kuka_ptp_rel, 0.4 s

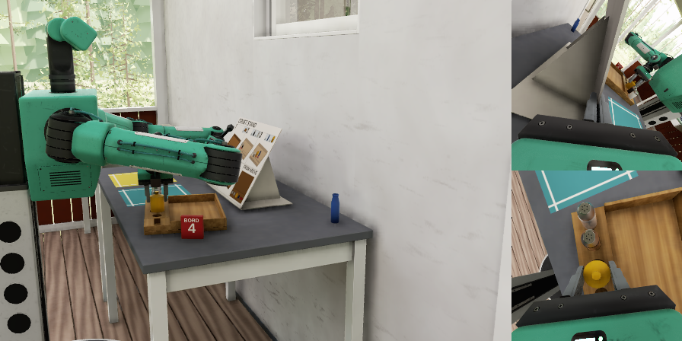R joints 80 23 -95 137 64 -71 33, 316 43 75, 5 40 -91, 99 -11 0, 46. L joints 60 54 -56 46 144 -105 -69, 631 460 119, -8 -96 -26, -86 -6 50, 3. Torso joints 573. Base. Camera 155 -1697 546, 27 94 -22, 96 -28 -1

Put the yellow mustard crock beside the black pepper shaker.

R: PTP_REL {A1 -1.50, A2 0.12, A3 -1.47, A4 -0.58, A5 -2.34, A6 0.61, A7 -0.33}
R: GRIP(35.9)
L: GRIP(0.0)
